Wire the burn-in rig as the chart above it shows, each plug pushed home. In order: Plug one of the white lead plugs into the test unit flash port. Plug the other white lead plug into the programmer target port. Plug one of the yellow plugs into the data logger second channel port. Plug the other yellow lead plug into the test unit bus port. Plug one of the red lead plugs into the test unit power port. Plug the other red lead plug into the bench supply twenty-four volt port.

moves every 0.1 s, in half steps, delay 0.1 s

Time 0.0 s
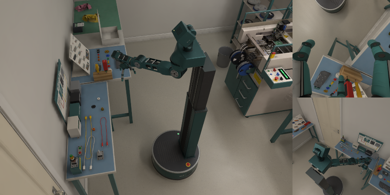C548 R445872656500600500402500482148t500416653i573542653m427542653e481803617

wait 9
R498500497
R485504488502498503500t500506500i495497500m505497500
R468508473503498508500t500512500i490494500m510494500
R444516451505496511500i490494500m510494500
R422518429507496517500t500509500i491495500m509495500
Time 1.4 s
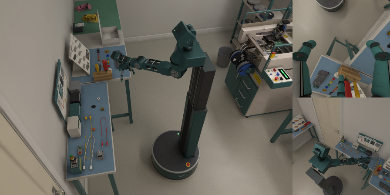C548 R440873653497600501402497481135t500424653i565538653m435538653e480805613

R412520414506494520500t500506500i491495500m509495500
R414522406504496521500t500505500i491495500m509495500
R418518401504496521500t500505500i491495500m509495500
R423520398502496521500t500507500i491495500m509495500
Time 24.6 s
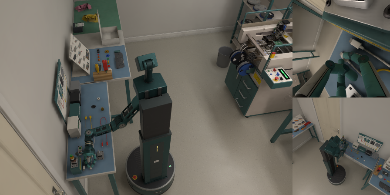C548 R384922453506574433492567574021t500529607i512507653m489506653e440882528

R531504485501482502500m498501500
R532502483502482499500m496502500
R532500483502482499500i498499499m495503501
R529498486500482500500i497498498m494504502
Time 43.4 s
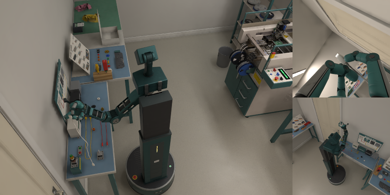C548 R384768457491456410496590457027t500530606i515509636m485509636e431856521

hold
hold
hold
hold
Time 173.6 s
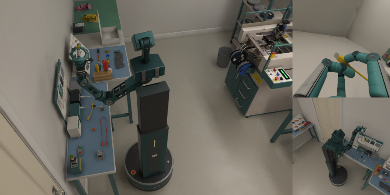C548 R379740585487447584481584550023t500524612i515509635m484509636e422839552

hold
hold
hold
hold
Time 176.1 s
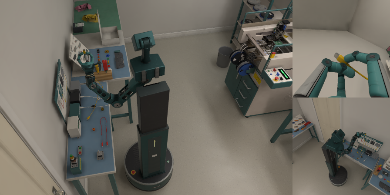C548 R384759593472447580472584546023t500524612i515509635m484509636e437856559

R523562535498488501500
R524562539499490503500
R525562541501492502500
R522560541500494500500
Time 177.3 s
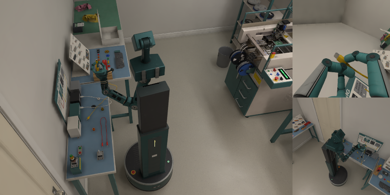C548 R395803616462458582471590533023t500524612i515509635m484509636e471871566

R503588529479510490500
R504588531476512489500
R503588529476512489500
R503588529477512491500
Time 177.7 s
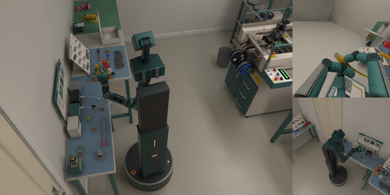C548 R396822623466474590480596520023t500524612i515509635m484509636e475872565

R503588529479514490500
R502586532478516488500
R497584535475516488500
R489580541474514486500
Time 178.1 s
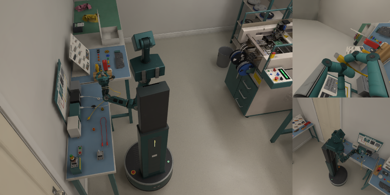C548 R396841630474491596489599506023t500524612i515509635m484509636e474872565

R480576549473512484500
R470570560470508484500
R461562567468504485500
R452554573467500486500
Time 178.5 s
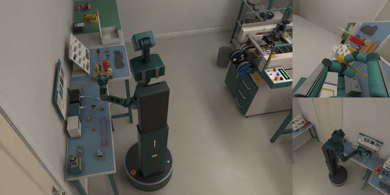C548 R391856642481513597500599487023t500524612i515509635m484509636e466870568

R449548575468498488500
R447546576468496488500
R447546576471494488500
R452540568472494490500
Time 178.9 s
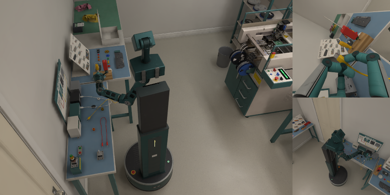C548 R380867657481536591509593465023t500524612i515509635m484509636e454865576

R463532556476494492500
R478518532
R493506512494498499500
hold
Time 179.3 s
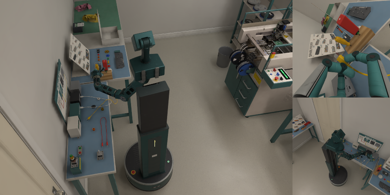C548 R374872665481547586514588455023t500524612i515509635m484509636e449861581

hold
hold
hold
hold
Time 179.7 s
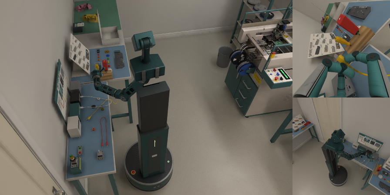C548 R375872665481547586514588455023t500524612i515509635m484509636e449861581

R497500499
hold
hold
hold
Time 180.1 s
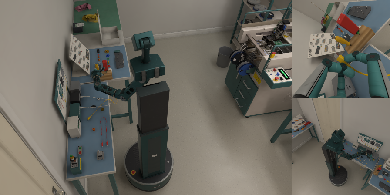C548 R374872665481547586514588455023t500524612i515509635m484509636e448861581

R502500499
B501500500
R502500496 B502500500
R501500494 B503500500
R501502494 B503500500
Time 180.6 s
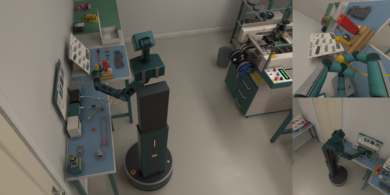C548 R374872665481547586513588455023t500524612i515509635m484509636e449861581

R503500493 B504500500
R503500491 B505500500
R504500488 B507500500
R504500488 B507500500
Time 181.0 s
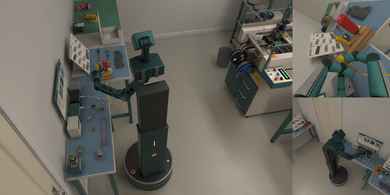C548 R374872664480547586513588455023t500524612i515509635m484509636e449862582

R506500487 B508500500
R506500484 B509500500
R507500481 B510500500
R507500481 B510500500
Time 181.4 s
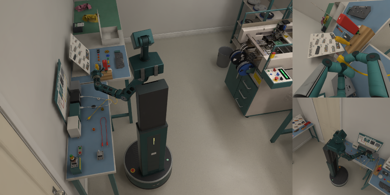C548 R374872665480547586513588455023t500524612i515509635m484509636e450863583

R506500479 B511500500
R506500477 B512500500
R506500477 B512500500
R509500477 B513500500
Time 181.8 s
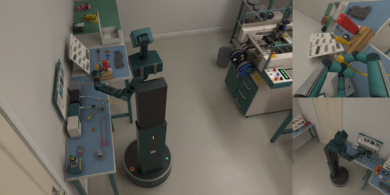C548 R374872665480547586513588455023t500524612i515509635m484509636e450864586

R509500475 B514500500
R508500473 B515500500
R508500473 B515500500
R508500473 B515500500
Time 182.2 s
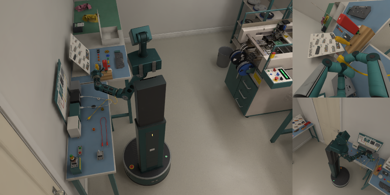C548 R374872665480547586513588455023t500524612i515509635m484509636e451866589

R509500470 B516500500
R511500469 B516500500
R511500469 B517500500
R511500469 B517500500
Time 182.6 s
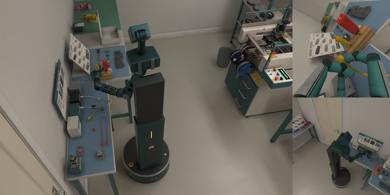C548 R374872665480547586513588455023t500524612i515509635m484509636e452867592

R509498467 B517500500
R509500467 B517500500
R509500467 B518500500
R511500466 B518500500
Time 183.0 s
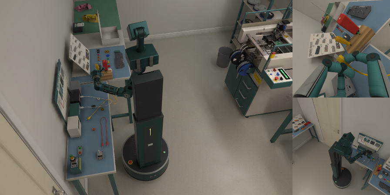C548 R374872665480547586513588455023t500524612i515509635m484509636e453869597

R511500466 B518500500
R512500468 B518500500
R509500467 B518500500
R511500466 B518500500
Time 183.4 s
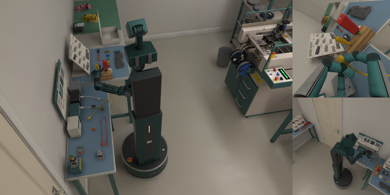C548 R374872665480547586513588455023t500524612i515509635m484509636e453870602

R511500466 B518500500
R511500466 B518500500
R509500467 B518500500
R509500467 B518500500
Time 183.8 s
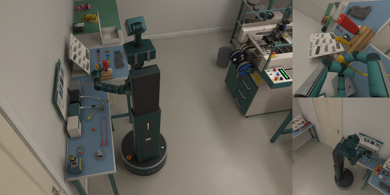C548 R374872665480547586514588455023t500524612i515509635m484509636e453870607

R511500469 B518500500
R511500469 B517500500
R511500469 B516500500
R509500470 B516500500
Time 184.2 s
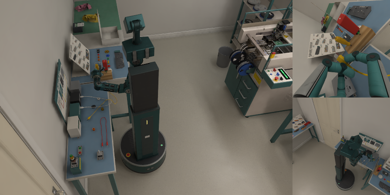C548 R374872665480547586513588455023t500524612i515509635m484509636e453871612

R509500470 B516500500
R510500472 B515500500
R508500473 B515500500
R508500473 B514500500
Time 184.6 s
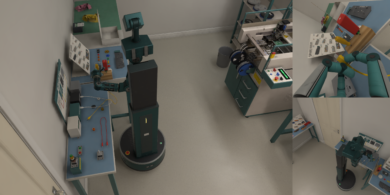C548 R374872665480547586513588455023t500524612i515509635m484509636e452871617

R507500474 B514500500
R508500476 B513500500
R507500478 B512500500
R508500480 B511500500
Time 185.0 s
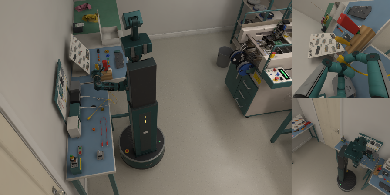C548 R374872666480547586513588455023t500524612i515509635m484509636e452871621

R507500478 B511500500
R506498479 B511500500
R505500482 B510500500
R504500485 B508500500
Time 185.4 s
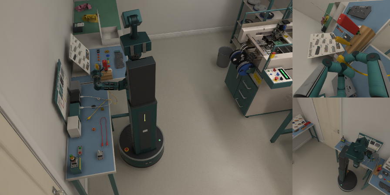C548 R374872666480547586514588455023t500524612i515509635m484509636e451871625

R506500487 B507500500
R506498487 B507500500
R504498488 B506500500
R502500492 B505500500
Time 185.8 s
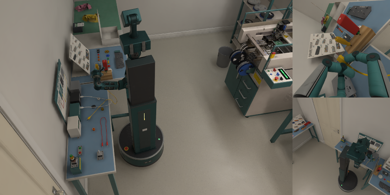C548 R374872666480547586514588455023t500524612i515509635m484509636e450871627

R501500494 B504500500
R503500493 B504500500
R501500494
B501500500
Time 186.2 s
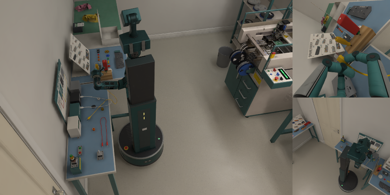C548 R374872666481547586513588455023t500524612i515509635m484509636e450871628

R501500497
hold
hold
hold
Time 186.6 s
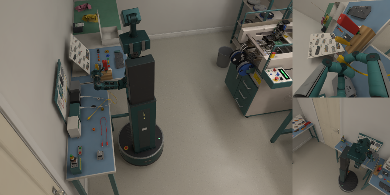C548 R374872666481547586513588455023t500524612i515509635m484509636e450871628

R490510499506488498500
R478524500512472497500
R467540500517456493500
R455550501516444492500
